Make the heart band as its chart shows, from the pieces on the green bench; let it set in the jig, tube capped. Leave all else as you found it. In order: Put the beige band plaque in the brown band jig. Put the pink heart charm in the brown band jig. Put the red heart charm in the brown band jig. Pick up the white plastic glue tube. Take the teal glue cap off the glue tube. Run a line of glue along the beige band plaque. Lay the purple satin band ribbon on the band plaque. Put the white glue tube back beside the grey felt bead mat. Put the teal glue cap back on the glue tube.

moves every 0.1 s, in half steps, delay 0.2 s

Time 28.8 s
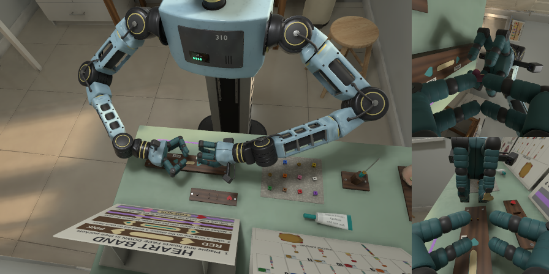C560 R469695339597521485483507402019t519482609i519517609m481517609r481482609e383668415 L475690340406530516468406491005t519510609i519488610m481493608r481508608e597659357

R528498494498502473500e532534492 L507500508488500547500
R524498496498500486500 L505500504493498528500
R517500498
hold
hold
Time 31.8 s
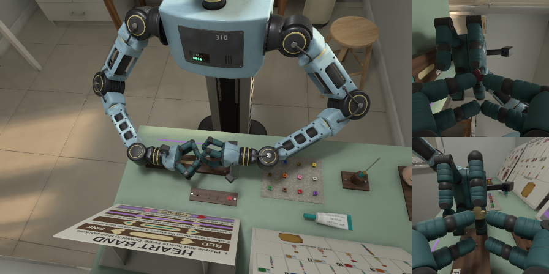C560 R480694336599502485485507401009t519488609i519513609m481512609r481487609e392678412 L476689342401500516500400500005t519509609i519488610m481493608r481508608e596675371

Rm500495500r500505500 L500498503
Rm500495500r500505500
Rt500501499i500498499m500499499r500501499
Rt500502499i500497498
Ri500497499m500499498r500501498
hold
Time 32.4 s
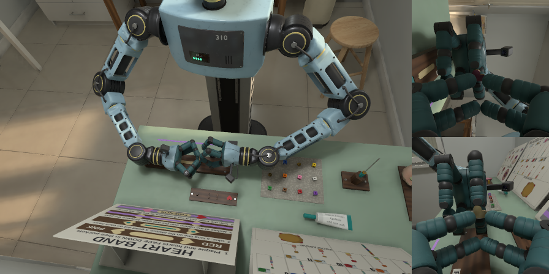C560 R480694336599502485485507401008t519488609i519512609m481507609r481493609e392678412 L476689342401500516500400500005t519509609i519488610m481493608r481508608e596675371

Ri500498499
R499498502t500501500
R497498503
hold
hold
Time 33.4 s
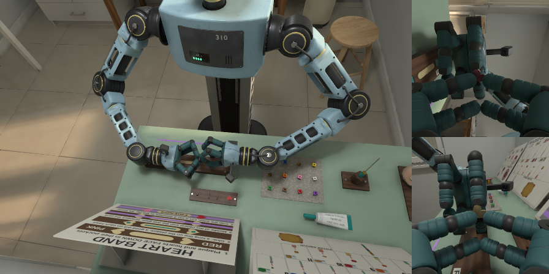C560 R479694337599502485485507401006t519489609i519511609m481507608r481493608e392678412 L476689342401500516500400500005t519510610i519488610m481493608r481508608e596675371

Lt500506500i500494500m500494500r500506500
Lt500509500i500493500m500490501r500510501
hold
Li500498499m500494500
Lm500497500
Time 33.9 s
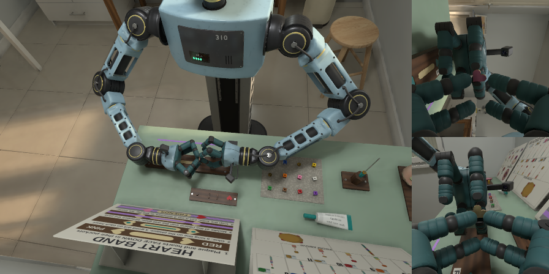C560 R479694337599502485485507401006t519489609i519511609m481507609r481493609e392678412 L476689342401500516500400500019t519517610i519482610m481485609r481516609e596675371

hold
R499500502 L504500501
R489500504 L517500498498500496500
R478500505500500503500 L535502492493500489500
R463498508496500515500 L553504479481502472500
R454498509490498528500 L566508469468504454500
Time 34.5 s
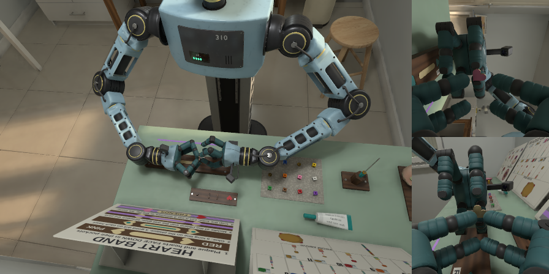C560 R479694337599502485485507401006t519489609i519511609m481507609r481493609e392678413 L477689342401500516500400500022t519520610i519481609m481481609r481519609e596674371

R451500510486496543500 L568512457458508441500
R454500509483496550500 L564516452453512431500
R458500510482494555500 L555518447451516427500
R461500510482492555500e461434492 L549520445453518424500
R463500508483490556500 L542522444454520422500
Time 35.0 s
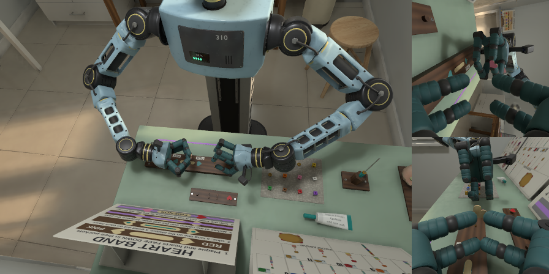C560 R471695338597520486486498401006t519489609i519511609m481507609r481493609e385670414 L488692336407532517471407521022t519520610i519481609m481481609r481519609e604659366

R465502508485488554500 L538524443456524421500
R468504508486486556500 L532526444459528421500
R469506506486484556500 L528528446461530420500
R472506506488482557500 L526530449467532420500
R474506507488482557500 L520532452471536421500e401486426
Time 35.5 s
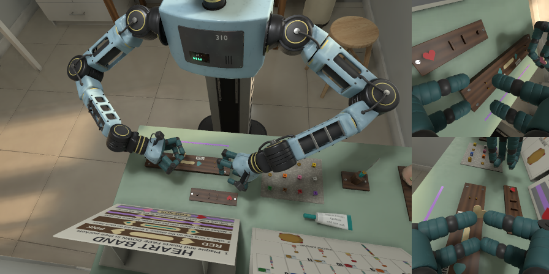C560 R463696340584553487496483402006t519489609i519511609m481507609r481493609e378659413 L498698324439578511437443553022t519520610i519481609m481481609r481519609e599652355

R474508507489480555500 L515538458477536423500
R477510507492480555500 L511540468481532431500
R477512507495478555500 L505530481488524452500
R479512507495478555500
R479514507496476556500 L502508501
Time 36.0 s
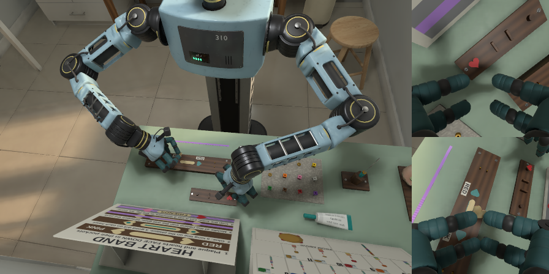C560 R457699341559580491517477404006t519489609i519511609m481507609r481493609e378653407 L503706314488599503435490575022t519520610i519481609m481481609r481519609e581650342

R481518508497476554500 L500502503498502496500
R482522506500474554500
R482528506501474552500
R483536505504476549500e537492445 L500500503
R486540504503480544500
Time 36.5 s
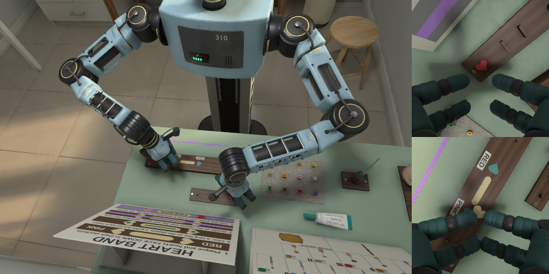C560 R452703342527596496540486409006t519489609i519511609m481507609r481493609e382650397 L504708313500600500439500579022t519520610i519481609m481481609r481519609e576650339

R491540505502486530500
R495534506
R496524505
hold
R500504503
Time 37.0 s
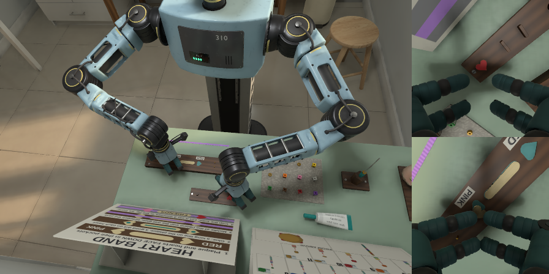C560 R449711343501600500553499415006t519489609i519511609m481507609r481493609e387650390 L504708313500600500439500579022t519520610i519481609m481481609r481519609e576650339

hold
hold
hold
R502502501 L499514502500498500500t500499499i500501499m500501499r500499499
R500506500500498500500 L499528502i500501500m500501500r500499500
R500510500 L499536502t500499500
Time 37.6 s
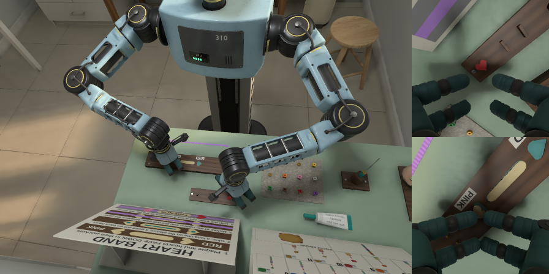C560 R449712343500600500554500416006t519489609i519511609m481507609r481493609e388650390 L504708313500600500439500579022t519520610i519481609m481481609r481519609e576650339

R500510500 L499536502
R500508503 L499528502
R500506503 L499520502
R500504503
hold
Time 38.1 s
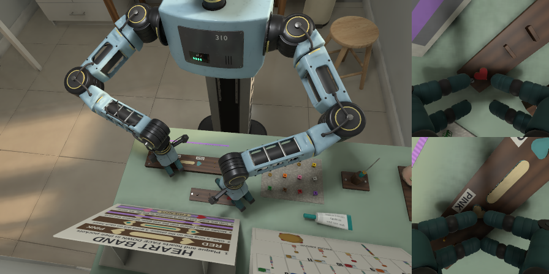C560 R449714343500600500554500416006t519489609i519511609m481507609r481493609e388651390 L503715313500600500438500579020t519519609i519482609m481482609r481519609e575652340

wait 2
Ri500498499 L502500504
Lt500495500i500505500m500505500r500495500
R499498502i500499500
Rt500499500i500501500m500501500r500499500 Lt500495500i500505500m500505500r500495500
Rt500497500i500504500m500504500r500496500 Lt500495500i500505500m500505500r500495500
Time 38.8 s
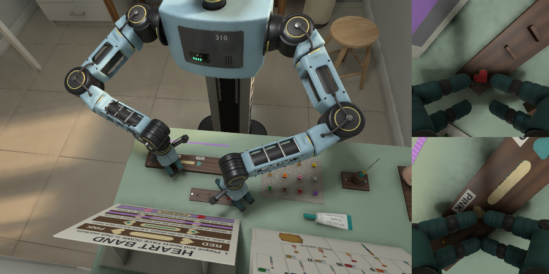C560 R449715343500600500554500416006t519489609i519511609m481507609r481493609e388651390 L503716313500600500438500579018t519517609i519483609m481483609r481518609e575653340

Rt500494500i500506500m500506500r500494500 Lt500495500i500505500m500505500r500495500
Rm500509500r500491500 Lt500495500i500505500m500505500r500495500
Lt500501500i500499500m500505500r500495500
Rm500505500 L502502501m500505500r500495500
Ri500501500 Lt500498498i500502498m500500499r500499499
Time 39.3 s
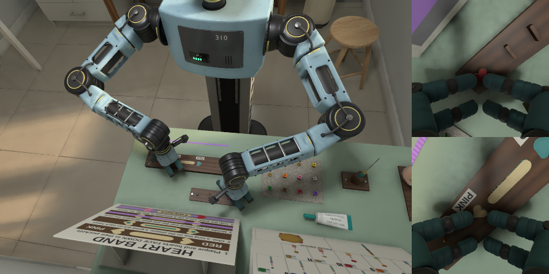C560 R448714343500600500554500416016t519484609i519516609m481512609r481487609e388651390 L503715313500600500438500579005t519510610i519489610m481490609r481510609e575652340

Li500504498m500501498r500499498
Lt500497499
Lm500501499
hold
hold
R502494501 Li500503499
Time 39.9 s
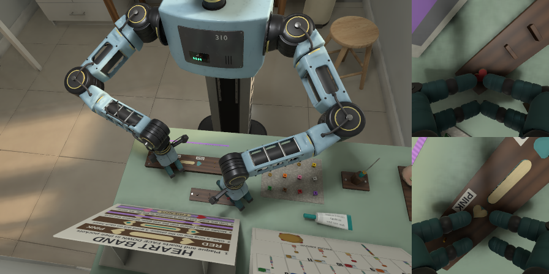C560 R448715343500600500554500416018t519483609i519517609m481517609r481483609e388651390 L503716313500600500438500579005t519510609i519489609m481493608r481507608e575653340

R502488501 Lm500499500r500501500
R502480501 L502498501
R502474501
R504466501499504492500 L502496501
R508462499497508482500 L499494502
R508464499497512472500 L499490502i500503498
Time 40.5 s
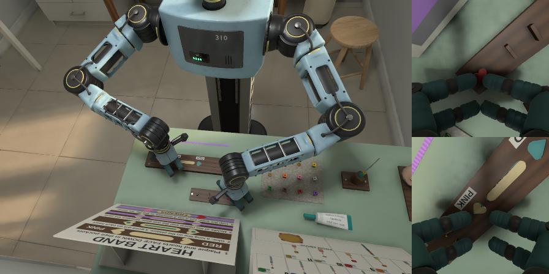C560 R449711343501600500554500416018t519483609i519517609m481517609r481483609e388650390 L503715313500600500438500579005t519510609i519488610m481492608r481508608e575652340

R510468498496514463500 L497486503
R510472498497516459500 L499476504t500499500
R512476497498516458500 L497466507500498503500
R512478497498516458500 L489454514501494511500
R512480497498516458500 L480446525505488522500
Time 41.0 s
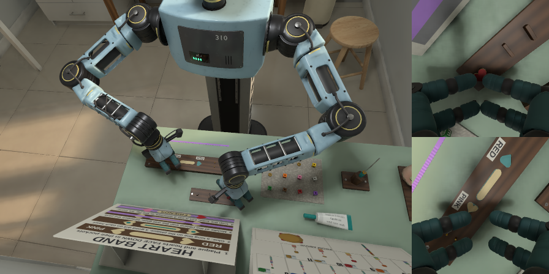C560 R451705342521598497545487412018t519483609i519517609m481517609r481483609e383650395 L503713313500600500438500579005t519510609i519488610m481492608r481508608e575652340

R512482497499518456500 L475448531508484535500
R514484498501516457500 L471452536512480543500i500502499m500500501
R515486497501516457500 L470460537512478548500
R515488497502514456500 L470464537516476551500
R515488497502514456500e491510531 L470470537517476552500
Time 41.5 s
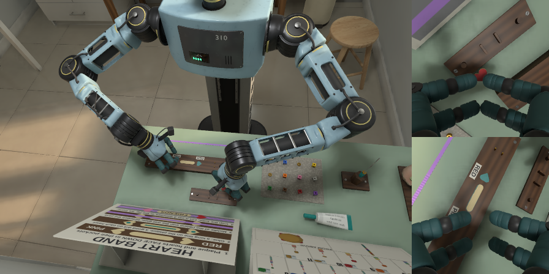C560 R454701342548587493529476407018t519483609i519517609m481517609r481483609e379652404 L498703318481598503432485572005t519510610i519489609m481492608r481508608e580650342

R515488497504514457500 L470474537520478552500
R515490497504514457500 L470478537521478550500
R517490495505512455500 L471480536523478552500
R518492497507512457500 L471480536524480550500
R519492495507512457500 L471482536526482551500
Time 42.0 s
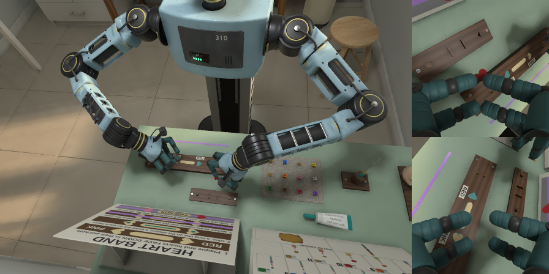C560 R458698341571569489512472405018t519483609i519517609m481517609r481483609e377654410 L491697326448585509433453557005t519510610i519488610m481492609r481508608e590653348

R521492496508510455500 L471484536526482551500
R521494496508510455500 L471486536528484551500
R521494496508508455500 L472488534528484551500
R524494496508508455500 L472488534530486549500
R525494494508506455500 L472490532530488549500
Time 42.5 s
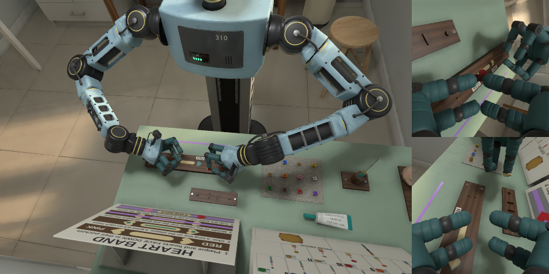C560 R462696339588546486497476403018t519483609i519517609m481517609r481483609e378660414 L485693333421560514448423538005t519510610i519489610m481492609r481508608e597657356

R528496494509506456500 L473492530530490549500
R531496494509504456500 L475494528530492549500
R532498495509504456500 L477494525532492549500
R534498496508504461500 L481496523532494549500
R534498496508502465500 L485498519532496546500
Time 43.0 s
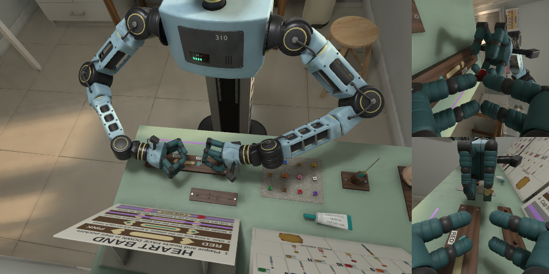C560 R468695338597518485487485402018t519483609i519517609m481517609r481483609e383669415 L479691339405527516476405517005t519510610i519488610m481492609r481508608e599665364

R531498497 L490498512524496534500
R525498497e527526496 L495498506512498520500
R517498498501500496500e517516498
hold
L500500503
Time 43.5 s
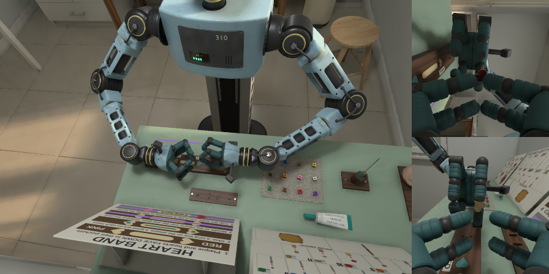C560 R474694337599500484484491402018t519483609i519517609m481517609r481483609e390677414 L476690342401501516499400500005t519510610i519488610m481492609r481508608e595677373

hold
hold
R510500500498504499500
R518500499496508499500
R524500499496508499500
R524498499
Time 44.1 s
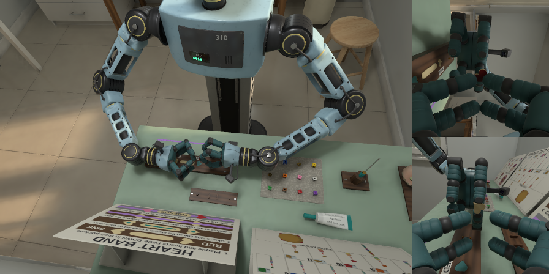C560 R475694336599500484484492402018t519483609i519517609m481517609r481483609e391678414 L476690342401500516500400500005t519510610i519488610m481492609r481508608e594678373

R520498498
R516500500
R510500500
hold
hold
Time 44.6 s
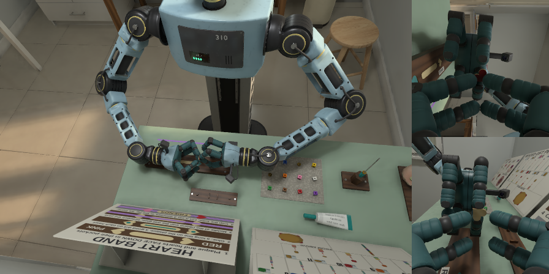C560 R479694336598499481481490402018t519483609i519517609m481517609r481483609e393680414 L476690342401500516500400500005t519510610i519488610m481492609r481508608e594678373

Rt500505501i500495500m500495500r500505500
hold
Rt500505500i500495500m500495500r500505500
Rt500500499i500495500m500495500r500505500
Ri500500499m500495500r500505500
